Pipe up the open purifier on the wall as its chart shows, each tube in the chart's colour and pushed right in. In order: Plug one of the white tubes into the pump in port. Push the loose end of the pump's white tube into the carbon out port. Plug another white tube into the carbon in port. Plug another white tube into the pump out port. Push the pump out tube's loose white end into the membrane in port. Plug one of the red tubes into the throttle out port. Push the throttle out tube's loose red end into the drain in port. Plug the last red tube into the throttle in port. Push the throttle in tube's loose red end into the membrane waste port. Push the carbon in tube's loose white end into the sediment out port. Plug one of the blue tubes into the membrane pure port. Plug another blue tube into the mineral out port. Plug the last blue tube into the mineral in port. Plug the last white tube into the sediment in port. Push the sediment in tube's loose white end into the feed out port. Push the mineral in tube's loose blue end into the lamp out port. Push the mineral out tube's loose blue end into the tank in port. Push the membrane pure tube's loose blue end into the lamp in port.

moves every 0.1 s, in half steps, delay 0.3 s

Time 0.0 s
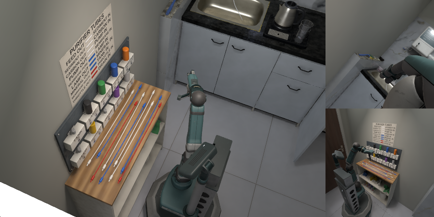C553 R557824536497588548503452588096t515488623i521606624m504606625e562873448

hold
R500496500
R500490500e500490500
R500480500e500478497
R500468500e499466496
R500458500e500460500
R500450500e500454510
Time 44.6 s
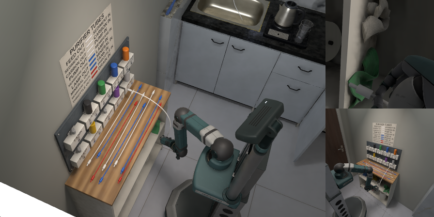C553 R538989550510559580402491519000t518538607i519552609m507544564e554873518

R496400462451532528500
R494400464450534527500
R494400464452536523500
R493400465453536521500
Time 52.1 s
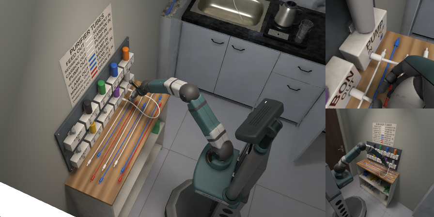C553 R474895562437574479529548583005t518533607i518561608m507543574e552795496

R503466384514464499500
R476484376516458500500
R461494373516456500500
R454500373517454502500
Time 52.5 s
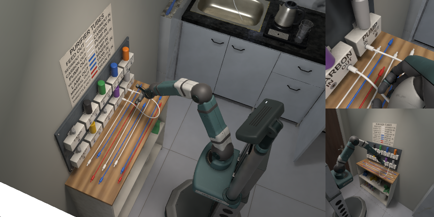C553 R484882543441577475517542589004t518533607i518561608m507543574e564779483

R452500375518454504500
R451502373518452504500
R451504373518452504500
R451512373519454505500
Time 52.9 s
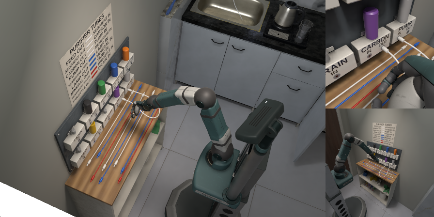C553 R477881517450580467486530594004t518533607i518561608m507543574e566774472

R454524376519454508500
R459546390518458506500
R466564408515466506500
R475584436511476507500
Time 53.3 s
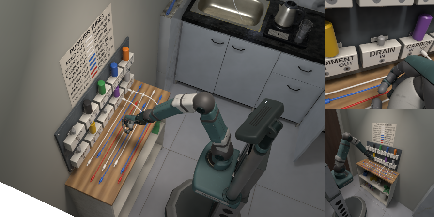C553 R468883491459584464454515587004t518533607i518561608m507543574e564773465

R485598458509484505500
R489606473507488505500
R492600481505490503500
R496562488504494502500
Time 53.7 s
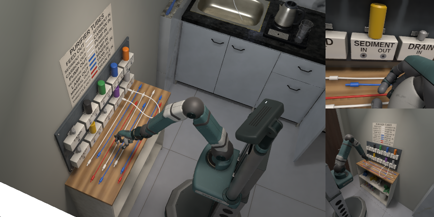C553 R463898475464586464435504576004t518533607i518561608m507543574e553779462

R499522496
hold
hold
R494530492500498500500i500501500
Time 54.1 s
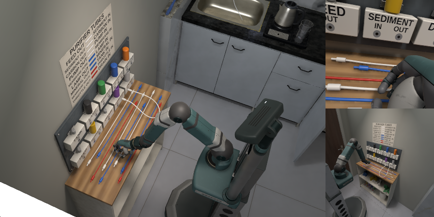C553 R461914472464587465430500572004t518533607i518561608m507543574e539790463

R490558485
R492560486498498501500
R498544494
R502524499
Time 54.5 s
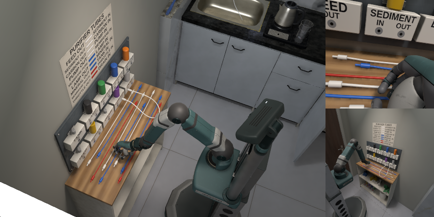C553 R461919471465587465430500571004t518533607i518561608m507543574e537792463

R501514502
hold
hold
Ri499501501
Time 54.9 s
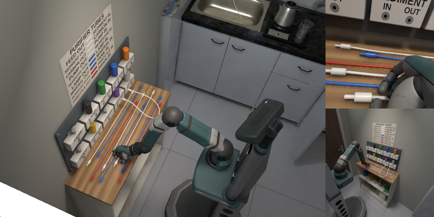C553 R460926469464586465430500571004t518533607i518561608m507543574e531800464

Rt500505500i500496501
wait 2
Ri500501500
Rt500501500
Rt500501500
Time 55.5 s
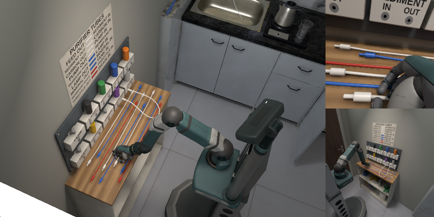C553 R460926470464586465430499571000t518536607i519559608m507543574e531800464

Rt500502500
Rt500503500
Rt500504500
Rt500504500
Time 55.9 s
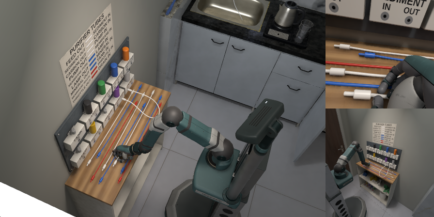C553 R460927470464586465430499571000t518538607i519559608m507543574e531800464

hold
Rt500504499
Rt500504499
Rt500505499
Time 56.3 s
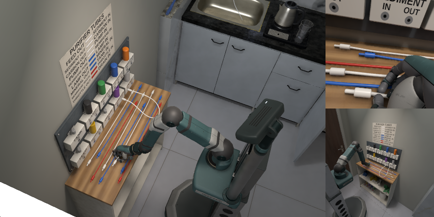C553 R460927470464586465430499571000t518541607i519560608m507543574e531800464

Rt500502498i500497499
R500506497t501507495i501493497m500500498
Rt502512491i502488494m500500497
Rt502513491i502487494m500500497
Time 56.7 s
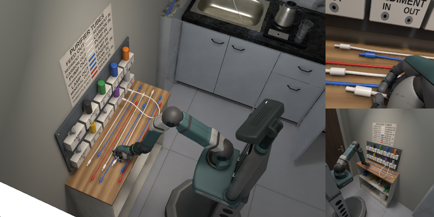C553 R460927470464586465429499571000t518543607i519560608m507543574e531800464

R502496496m500500497
R499478493m500500497
R498464494500498500500m500500497
R499456496m500500497
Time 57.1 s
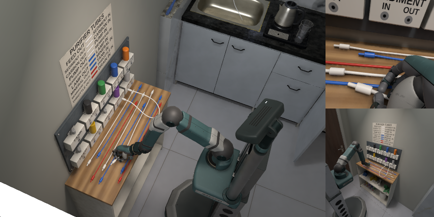C553 R460927470464586465430499571000t519543607i520559607m507543571e531801464

R500464497m500500497
R499482498m500500497
Rm500500497
hold
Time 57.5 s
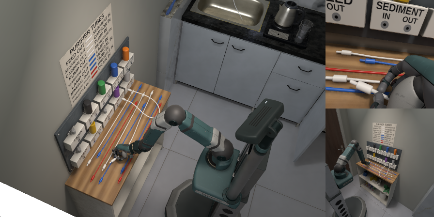C553 R460920469464586465429499571000t519543607i520558607m507543568e534795463

Rm500501498
hold
hold
Rm500501499
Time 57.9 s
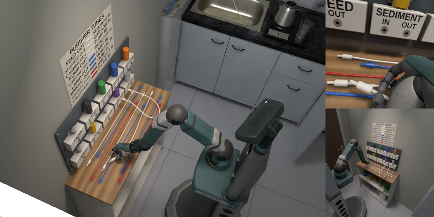C553 R460918469464586465429500570000t519543607i520558607m507543564e536794462

R499494498t501514490i501487493
R496450488500498503500t502517488i502485491
R491400479499498508500
R491372472498498514500
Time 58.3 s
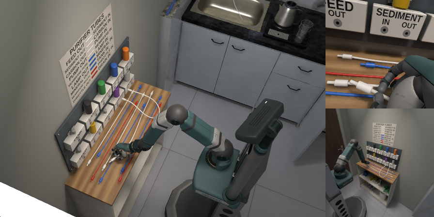C553 R460918469464586465429500570000t519543607i520558607m507545563e536794462

R489370470498498514500
R487370470499496511500
R487370470499496511500
R488370469497496512500
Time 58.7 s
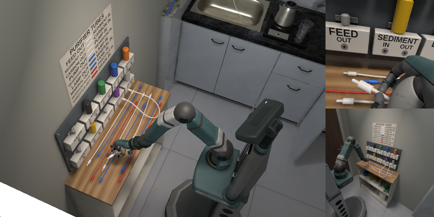C553 R458900465460584463428496570000t518544607i518558607m507545563e546783459

R488372469496498514500
R488370469497496512500
R488370469497496512500
R489370473494498512500
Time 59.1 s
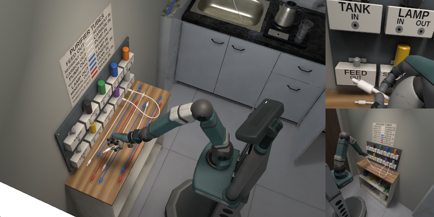C553 R455872459453579461427490568000t518544607i518558607m507545563e563772454

R491370479494500512500
R497368487493502511500
R503368498492504509500
R511370511489508506500
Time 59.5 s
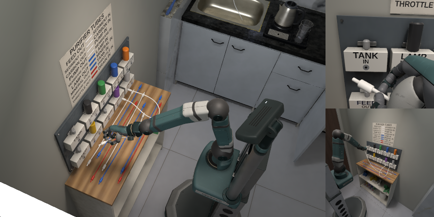C553 R452844453447574458427485567000t518544606i518558607m507545563e578767451

R518372526488512504500
R528380542484516502500
R536388556482520499500
R543396571480524498500
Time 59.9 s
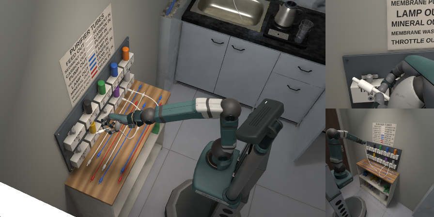C553 R453815452441567456430485570000t518544606i518558607m507545563e591764450

R548404577481528495500
R551424572479528489500
R555446564478526485500
R555468551478524482500
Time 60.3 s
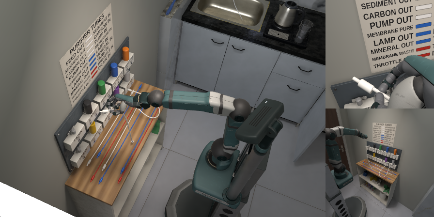C553 R460791463434562457442495581000t518544606i518558607m507545563e600764450

R556484542478524479500
R556498535477522477500
R553510529479522476500
R551516523479520473500
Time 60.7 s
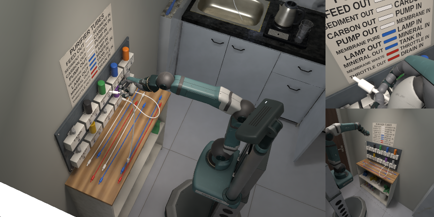C553 R471778476432561460459514590000t518544606i518558607m507545563e604764448

R550522522479520473500
R551530523480520475500
R554538524480522475500
R555554528480524475500
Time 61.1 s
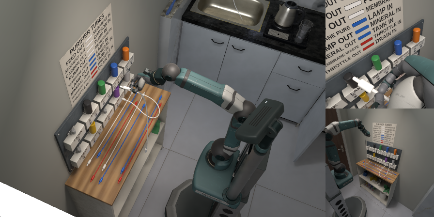C553 R483779482437566460478535591000t518544606i518558607m507545563e605764448

R556574532483524475500
R548596536487520480500
R541614539492518486500
R532624541497514492500
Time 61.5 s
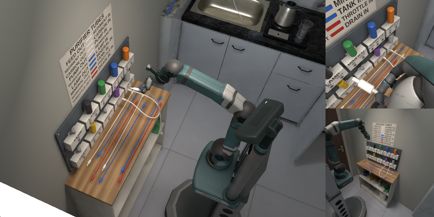C553 R495787487442571460501550587000t518544606i518558607m507545563e605764447

R525626539500510497500
R522628538502508499500
R522628538502508499500
R522628541503508500500
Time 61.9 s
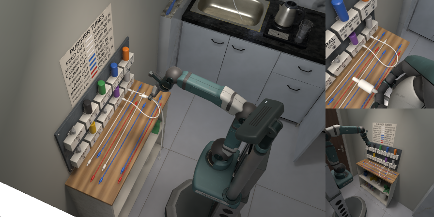C553 R503811494444574462518555581000t518544606i518558607m507545563e607764445

R521628540503508500500
R521628540503508500500
R521628540502510499500i503485491
R513628543502508499500
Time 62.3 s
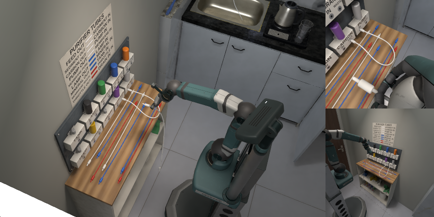C553 R507839501443574466523554581000t518544606i518558607m507545563e605764446

R504626548503508500500
R489616554
R473604559503504500500t502517488
R454588564
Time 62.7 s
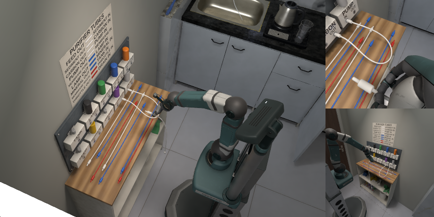C553 R510866509441575470527554580000t518544606i519558607m507545563e594764454

R439572565
R428554567
R419542569
R415536567501498502500
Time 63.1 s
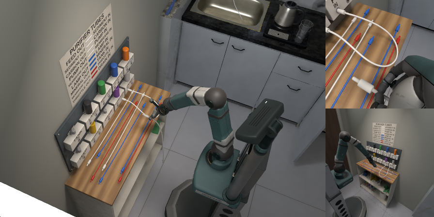C553 R504889520440575472530553580000t518544607i519558607m507545563e574770471

R414534562
R421524555501498502500
R432514543500498500500
R441506531500498500500
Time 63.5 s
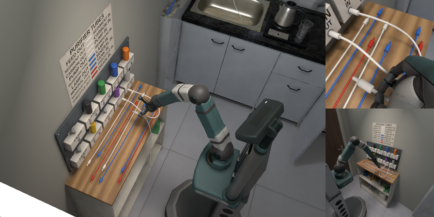C553 R487900534440575472529553580000t518544607i519558607m507545563e559782484

R450502524501498502500
R468500515
hold
hold
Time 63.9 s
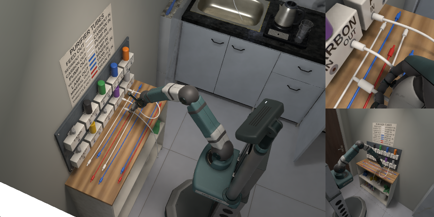C553 R472904543441575471528553580000t518544607i519558607m507545563e550793491

hold
hold
hold
hold
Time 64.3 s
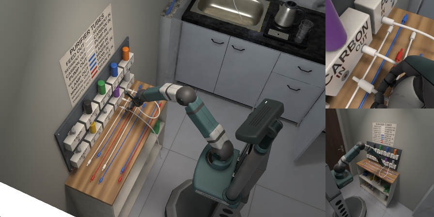C553 R468904545440575471527553581000t518544607i519558607m507545563e548795491

hold
R493490498
R489482496
R493486498
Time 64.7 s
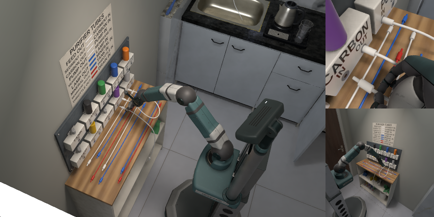C553 R468904545440575471527553581000t518544607i519558607m507545563e548795491

R499496498
hold
R500500500500500500500
hold
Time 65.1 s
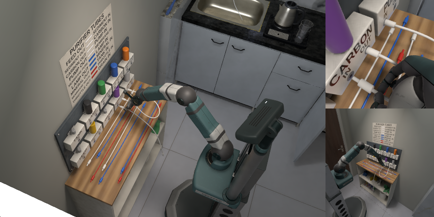C553 R467902544440575471527553581000t518544607i519558607m507545563e548795491

hold
R500500500
hold
R498500501
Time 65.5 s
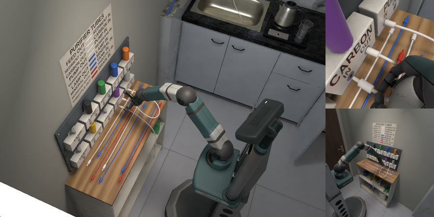C553 R467902544440575471527553580000t518544607i519558607m507545563e548795491

R495500504
R492500503
R491500505
R492502506
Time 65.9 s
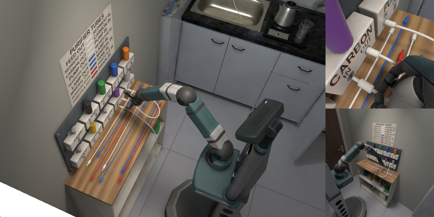C553 R467902544440575471527553580000t518544607i519558607m507545563e548795491

R496506508
R496504508
R494502505
R492500503
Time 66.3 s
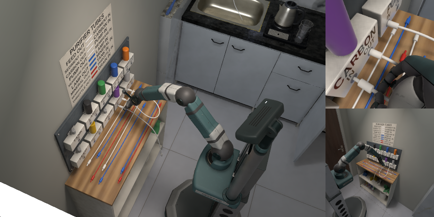C553 R465902545440575471527553580000t518544607i519558607m507545563e547796491

hold
hold
hold
hold
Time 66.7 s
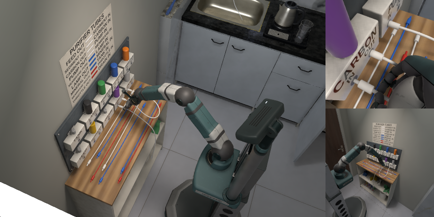C553 R465903546440575471527553580000t518544606i519558607m507545563e546797492

hold
hold
R492500503t502516488
R491500505t502516489i502486492
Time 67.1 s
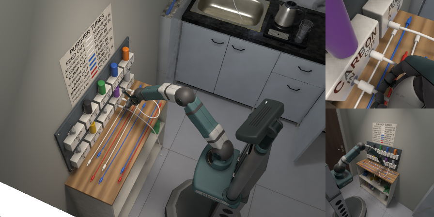C553 R465903546440575471527553580000t518544606i519558607m507545563e546797492

R488500504
R488500504
R485498504t502515489
R484498505
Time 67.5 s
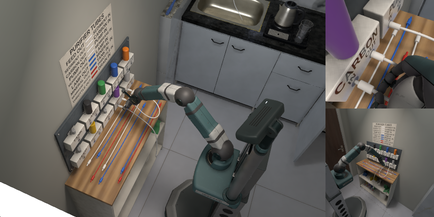C553 R464903546440575471527553580000t519544606i519558607m507545563e546798492

R482500506
R481500508
R478498507
R476498509500498500500
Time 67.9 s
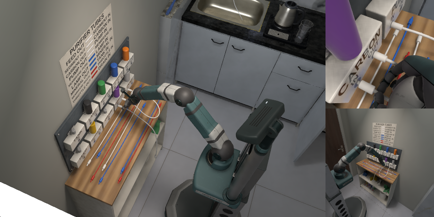C553 R463903547440575471527553580000t519544606i520558607m507545563e545799492

R478500507
R476498509i501487493
hold
Rt501515490
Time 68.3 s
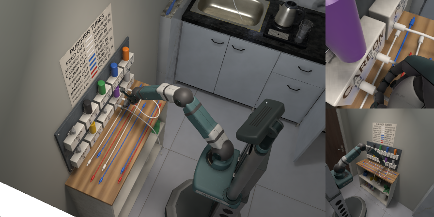C553 R461903547440575470527553580000t519544606i520558606m507545563e545800493

hold
hold
hold
hold
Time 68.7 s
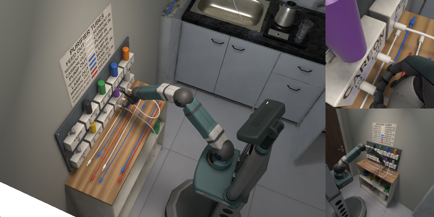C553 R461903547440575470528554580000t520543606i522557606m507545563e544801493

hold
hold
hold
hold
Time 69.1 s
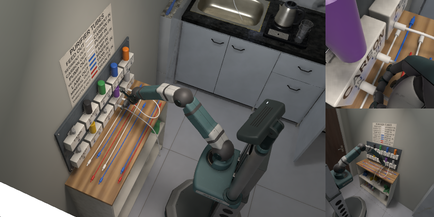C553 R461903547440575470528554580000t520543606i522557606m507545563e544801493

hold
hold
hold
hold
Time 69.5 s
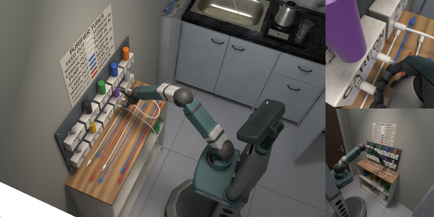C553 R461903547440575470528554580000t520543606i522557606m507545563e544801493

hold
hold
hold
hold
